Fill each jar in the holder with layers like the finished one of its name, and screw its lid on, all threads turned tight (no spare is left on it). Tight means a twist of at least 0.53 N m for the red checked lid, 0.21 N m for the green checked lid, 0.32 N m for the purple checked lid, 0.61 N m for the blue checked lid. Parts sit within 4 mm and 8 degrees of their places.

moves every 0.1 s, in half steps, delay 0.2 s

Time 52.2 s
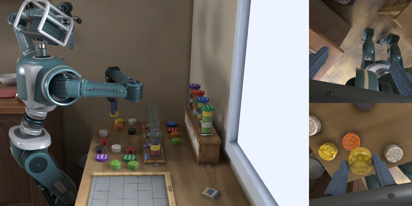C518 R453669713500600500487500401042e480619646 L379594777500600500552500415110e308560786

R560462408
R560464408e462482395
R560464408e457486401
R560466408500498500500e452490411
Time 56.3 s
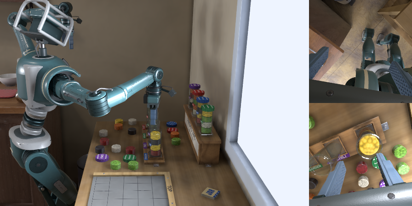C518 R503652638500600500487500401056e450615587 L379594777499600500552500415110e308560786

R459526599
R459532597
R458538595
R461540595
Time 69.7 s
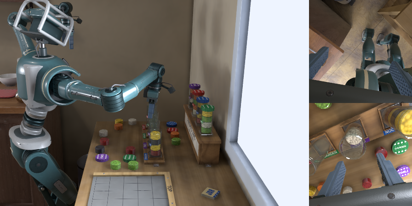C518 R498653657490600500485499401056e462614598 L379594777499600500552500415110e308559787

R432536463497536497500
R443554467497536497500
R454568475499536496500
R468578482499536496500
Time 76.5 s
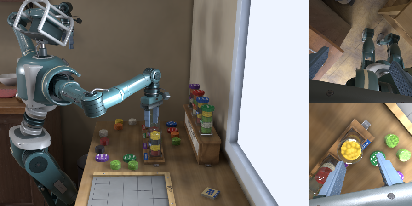C518 R501653625500600492445493417055e446615584 L379594777499600500552500415110e308560786

R491516389492526496500e443506471
R490516388492524496500e447506476
R491518389491524495500
R490520388491526495500
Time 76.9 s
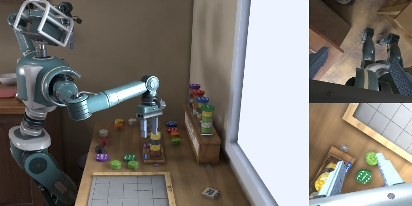C518 R498656601501599486431490429055e433616577 L379594777500600500552500415110e308560786

R491520389491526495500
R491520389492524493500e466500489
R491522389492524493500e473504491
R490522388492524493500e478502495
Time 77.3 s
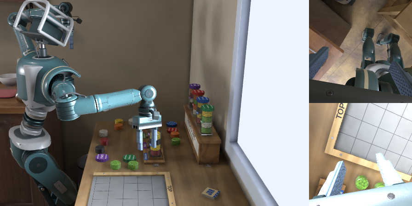C518 R496660578501598479418489443055e423615573 L379594777499600500552500415110e308560786

R491522389492526493500e483500495
R491522389491526492500e490498498
R491524389491524492500e497502497
R491528389491524492500e503504500
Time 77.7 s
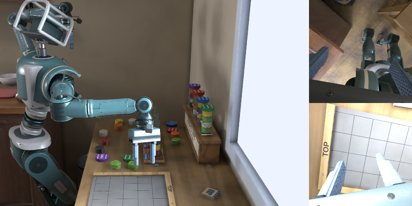C518 R494664554501597474409490460055e418616572 L379594777500600500552500415110e308560786

R492530391491524492500e510504500
R492536394491524492500e518504503
R493542398492524491500e528508506
R495550407492522491500e533512509 Le502502499
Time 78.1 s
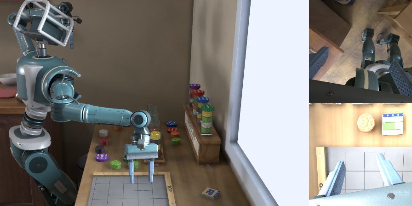C518 R491670531501595468403493477055e419616572 L379594777500600500552500415110e308560786

R497556426492520491500
R500552449494516492500
R500544472496510495500
R501528489497504497500
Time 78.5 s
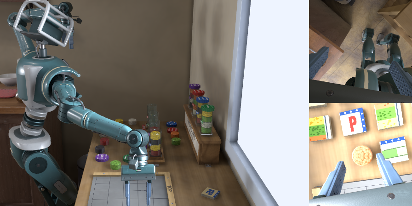C518 R489681513501593463400498492055e425618574 L379594777500600500552500415110e308560786

hold
hold
hold
R499506508
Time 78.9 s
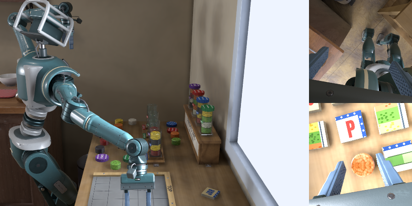C518 R489686511502592461400500495055e429619575 L379594777500600500552500415110e308560786

R497510515
R496510511
R498510504
R501516502
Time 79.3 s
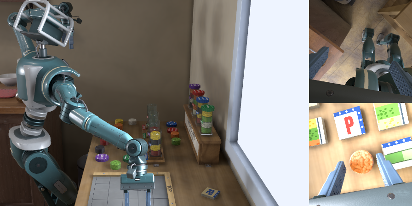C518 R489687512502592461400500495055e427619575 L379594777499600500552500415110e308560786

R501518502
R500512500
hold
hold
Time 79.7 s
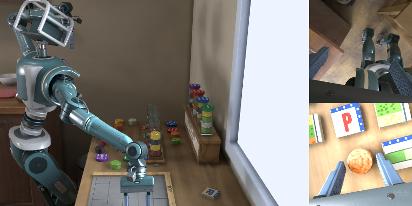C518 R489690513502592461400500495055e428620575 L379594777499600500552500415110e308560786

hold
R500500500500500500484
hold
hold
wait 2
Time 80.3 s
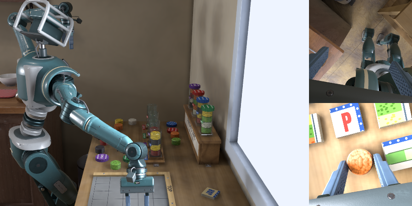C518 R489690513502592461400500495043e428620575 L379594777499600500552500415110e308560786

hold
R501490504
R503472516501498502500
R503454539503492500500e460492488
R505442567503482500500e446490484 Le500496503
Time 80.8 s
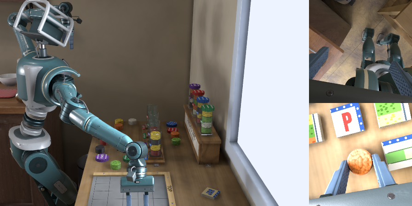C518 R489689513502592461400500495042e427619575 L380594777499600500552500415110e308560786

R509440588504476502500e448488486
R509444598503474503500e456488489
R510452602504476502500e465492492
R510458605504476502500e472494494
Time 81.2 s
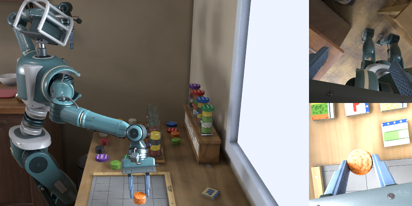C518 R491677528506593464402499482042e418617572 L379594777499600500552500415110e308559787

R509460608504474502500e482496497
R512462611504474502500
R512466611504474502500
R511468609504474502500
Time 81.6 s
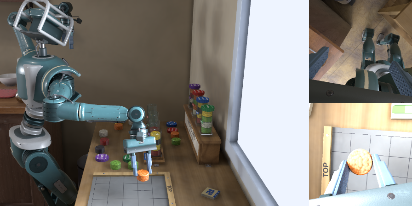C518 R493668550512594467407499464042e412616571 L379594777499600500552500415110e308559787

R509468611503474500500e514504502
R509468611503474500500
R512468611503474500500
R512470611503474500500
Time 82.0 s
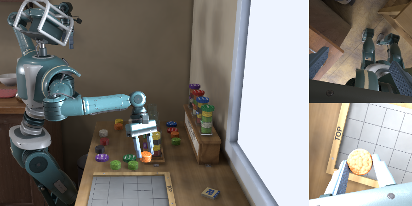C518 R495661573517594472415499448042e412615571 L379594777499600500552500415110e308559787

R511470609502474499500
R511470609500474500500e550504511
R511470609500474500500e559506517
R511470609500476497500e563504521
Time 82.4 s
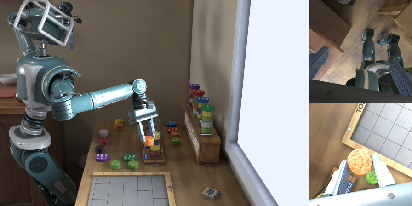C518 R498655596522595476426501433042e419614572 L379594777499600500552500415110e308559787

R511472609500476497500
R511474609499474498500
R512476611499474498500
R512478611497474497500
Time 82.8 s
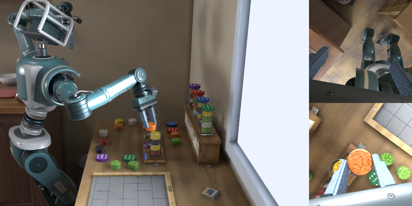C518 R500649619527594481439501420042e432615576 L379594777500600500552500415110e308560787

R510484612497474497500
R512492614499474496500
R511506604499476496500
R510522589497480497500
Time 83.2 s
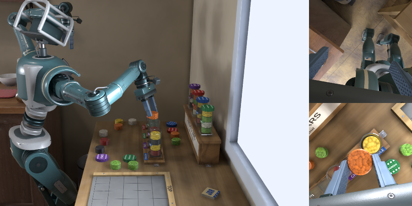C518 R503645643532593485456501410042e449615586 L379594777499600500552500415110e308560787

R507532563497484497500
R503534536499490498500
R501526514500494500500
R500514503
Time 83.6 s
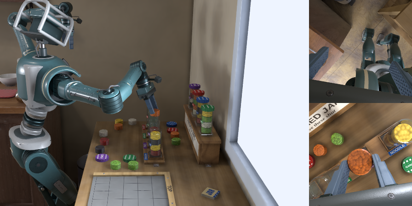C518 R505650659536592488468500405042e460615596 L380594777499600500552500415110e308560787

R500504500
R500500500502500499500
hold
hold
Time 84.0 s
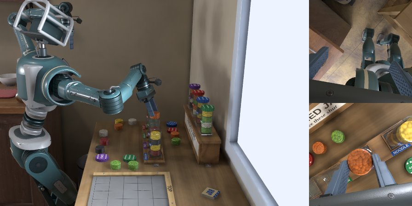C518 R505652660536592488470500405042e461616597 L379594777499600500552500415110e308560787

R499516498
R499530498
R499532498
R498524501
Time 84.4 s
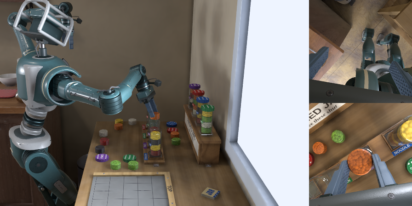C518 R505654660537592489470500405042e460616596 L379594777499600500552500415110e308560787

R498514501
hold
hold
hold
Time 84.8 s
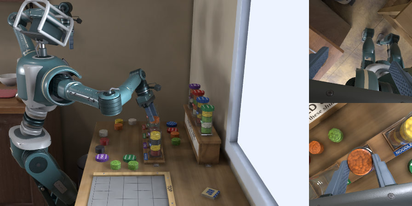C518 R504659660537592489470501405042e460617596 L379594777499600500552500415110e308560787

R500500500500500500514
hold
hold
hold
hold
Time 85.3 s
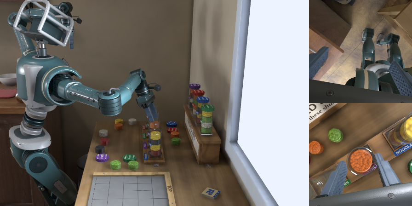C518 R504659660537592489470501405055e460617596 L379594777499600500552500415110e308560787

hold
R498490494
R495472484500500503500
R484466461501498507500
R472472430502498512500
R463488406504496515500
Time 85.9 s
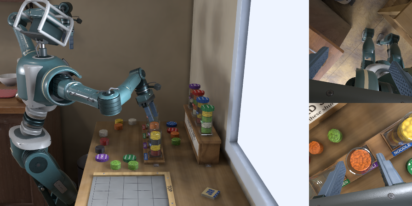C518 R504656659536593489470500405056e459617595 L379594777499600500552500415110e308560787

R459502397505496516500
R456514394504496517500e400494436
R457524396504496517500e402502448
R460536399504496517500
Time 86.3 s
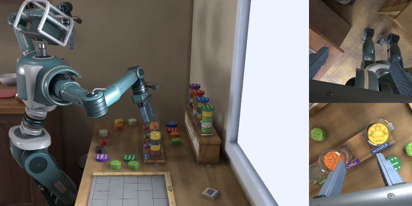C518 R497653641528596492472500404056e444615582 L379594777499600500552500415110e308560787

R461548403504496517500
R466562412504496517500
R471578426504496517500
R476588445505498516500
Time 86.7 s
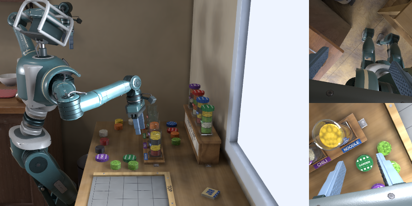C518 R488660620515599496475500403056e423615573 L379594777499600500552500415110e308560787

R482590465504498515500e490502498
R491576482502498512500
R497556493501498507500
R499534498
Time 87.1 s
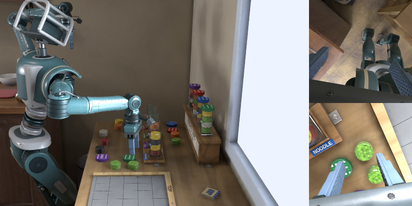C518 R483677607503600499477500403056e415613572 L379594777500600500552500415110e308560787

R500514500
R500502500500500500500
hold
hold
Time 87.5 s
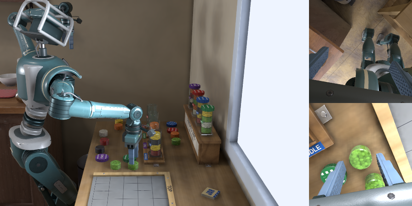C518 R482686606500600500478500402056e417613572 L379594777500600500552500415110e308560787

R498510501
R497522503
R497524503
R498516501
R500508500
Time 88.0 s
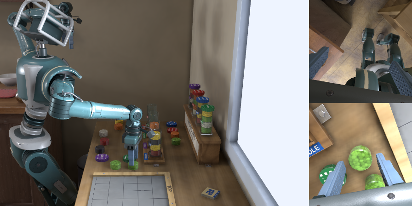C518 R482688606500600500478500402056e418613572 L379594777500600500552500415110e308560787

hold
hold
hold
R500500500500500500484
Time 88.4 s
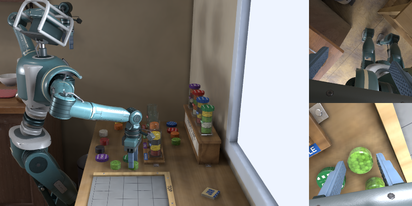C518 R482690607500600500478500402056e418613572 L379594777499600500552500415110e308560787

hold
hold
hold
R500486503
R500464503
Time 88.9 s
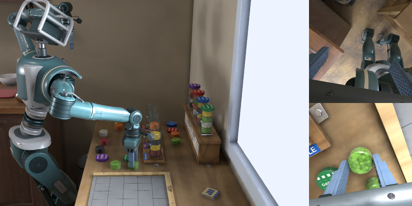C518 R482690607500600500478500402043e418613572 L379594777499600500552500415110e308560787

R502436509
R505412519e496506498
R509400537e517508505
R514402553e537508508
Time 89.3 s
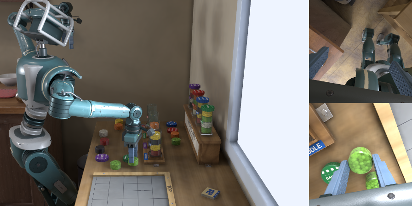C518 R482683607500600500478500402042e417613572 L379594777499600500552500415110e308560787

R517412569e558508515
R520420579
R523432589
R525442595
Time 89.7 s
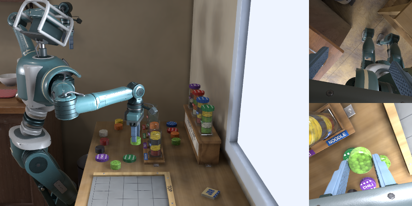C518 R485663618500600500478500402042e424615573 L379594777499600500552500415110e308560787

R526452600
R527458604
R528464606
R528470608
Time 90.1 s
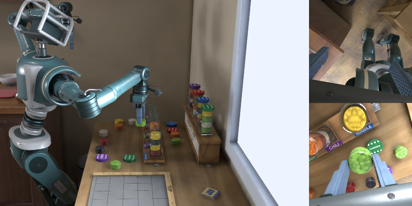C518 R490650637500600500478500402042e443615582 L379594777499600500552500415110e308560787

R528476608e578490581
R529482610e571484589
R529490610
R529500610
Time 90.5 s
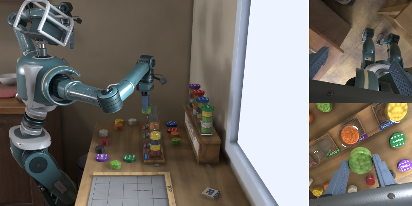C518 R496644660500600500478500402042e462614598 L379594777499600500552500415110e308560787

R526516600
R521538581
R514548553
R507546525
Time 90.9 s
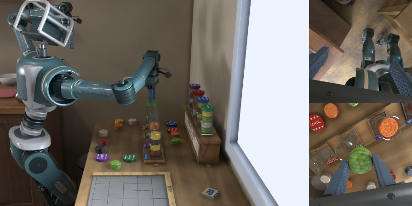C518 R502644683500600500478500402042e473612617 L379594777500600500552500415110e309560786

R503530507
R501514502
hold
R500500500
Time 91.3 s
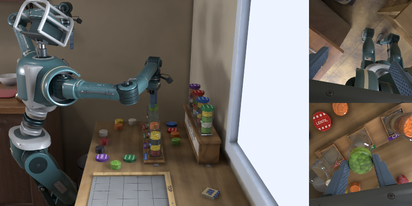C518 R504653690500600500478500402042e476615622 L379594777499600500552500415110e309560786

hold
R497508500
R496524501
R496534501
R497530500
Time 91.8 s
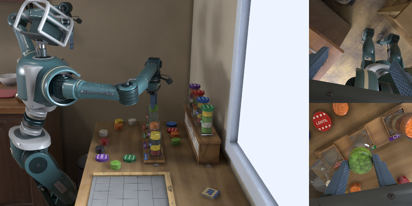C518 R503654690500600500478500402042e476615622 L379594777499600500552500415110e309560786

R499518498
R499508498
R500502500
hold
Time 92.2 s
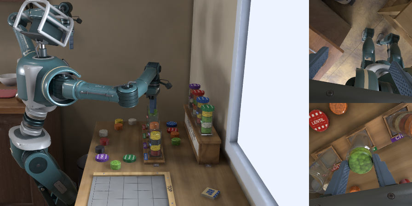C518 R503659690500600500478500402042e475617621 L379594777499600500552500415110e309560786

hold
R500500500500500500514
hold
hold
hold
